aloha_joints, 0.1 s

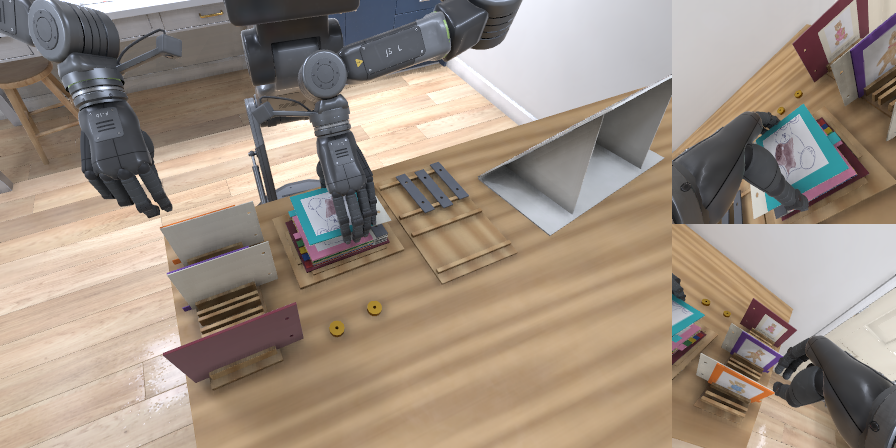R joints 82 75 -86 121 -127 56 -127, 464 -310 174, 9 3 -100, 99 7 9, 10, tips 15 34 124, 24 60 125, 6 59 125, -10 40 66, -21 39 60. L joints 78 11 -97 95 38 -83 95, 478 -43 72, 0 0 -100, -100 -6 0, 96, tips 15 16 121, 21 -113 120, 4 -114 123, -13 -111 120, -28 -106 101. Torso joints 324. Base. Camera 870 -165 556, -59 18 -79, 30 96 0
[1.353, 0.185, -1.700, 1.653, 0.667, -1.445, 1.657, 1.00, 0.015, 0.016, 0.121, 0.021, -0.113, 0.120, 0.004, -0.114, 0.123, -0.013, -0.111, 0.120, -0.028, -0.106, 0.101, 1.423, 1.316, -1.509, 2.105, -2.208, 0.974, -2.223, 0.10, 0.015, 0.034, 0.124, 0.024, 0.060, 0.125, 0.006, 0.059, 0.125, -0.010, 0.040, 0.066, -0.021, 0.039, 0.060, 0.324, 0.000, 0.000, 0.000]

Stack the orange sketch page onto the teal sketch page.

[1.345, 0.170, -1.698, 1.632, 0.672, -1.471, 1.676, 1.00, 0.014, 0.005, 0.124, 0.021, -0.107, 0.122, 0.004, -0.114, 0.123, -0.013, -0.107, 0.121, -0.028, -0.105, 0.101, 1.355, 1.342, -1.534, 2.116, -2.339, 0.875, -2.191, 0.11, 0.015, 0.034, 0.124, 0.024, 0.060, 0.126, 0.006, 0.059, 0.125, -0.010, 0.041, 0.066, -0.021, 0.039, 0.060, 0.324, 0.000, 0.000, 0.001]
